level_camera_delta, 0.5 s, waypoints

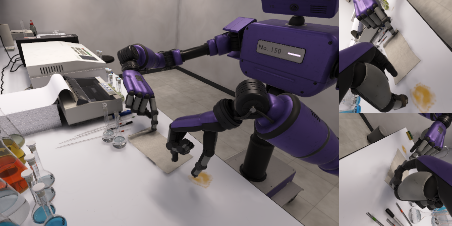R -142 550 878, -19 93 -30, 65 -10 -75, 0, tips 57 136 166, 50 192 212, 10 70 112, -17 66 103, -38 66 95. L 77 527 559, -22 95 -22, 69 -1 -72, 44, tips 26 -33 218, 27 -131 220, 11 -76 130, -17 -70 115, -37 -68 104. Camera 583, 2 50 87, 100 -4 0

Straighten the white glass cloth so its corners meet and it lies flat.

R503499495500500499500t500501500i500500499m500500499r500500501l500500500 L509502507512462503501t500500500i500500500m500500500r500500500l500500500
